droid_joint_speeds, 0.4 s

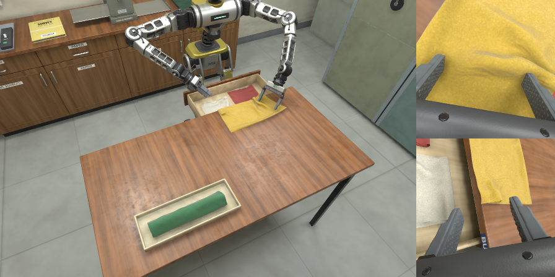R joints 94 81 -125 121 83 -9 110, 429 -226 887, 57 59 -57, 71 0 71, 60. L joints 94 25 -132 70 -28 26 -63, 577 91 817, 25 -55 -80, -91 -41 0, 100. Torso joints 392. Base. Camera 1465 -711 1845, -59 28 -76, 42 91 1

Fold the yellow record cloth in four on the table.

[0.00, 0.00, 0.00, 0.00, -0.01, 0.00, 0.01, 0.45, 0.18, -0.08, -0.28, 0.28, 0.02, -0.43, 0.43, 0.09, 0.000, 0.000, 0.000, 0.000]
